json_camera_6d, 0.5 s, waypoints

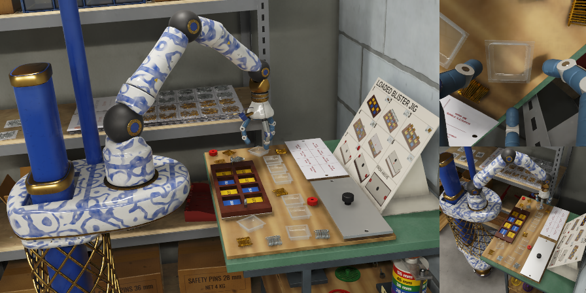R 145 -20 1864, 6 92 38, -29 -35 89, 77, tips 0 -47 147, 40 23 147, -40 23 147. Base. Camera 766, -6 -92 -39
{"arm": {"position": [0.145, -0.020, 1.864], "rotation": [-0.957, 0.161, -0.243, -0.285, -0.347, 0.893], "gripper": 0.077, "thumb": [0.000, -0.047, 0.147], "index": [0.040, 0.023, 0.147], "middle": [-0.040, 0.023, 0.147]}, "base": [0.000, 0.000, 0.000]}

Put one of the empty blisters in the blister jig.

{"arm": {"position": [0.149, -0.003, 1.868], "rotation": [-0.963, 0.155, -0.219, -0.260, -0.352, 0.899], "gripper": 0.078, "thumb": [0.000, -0.046, 0.147], "index": [0.039, 0.023, 0.147], "middle": [-0.039, 0.023, 0.147]}, "base": [0.000, 0.000, 0.000]}
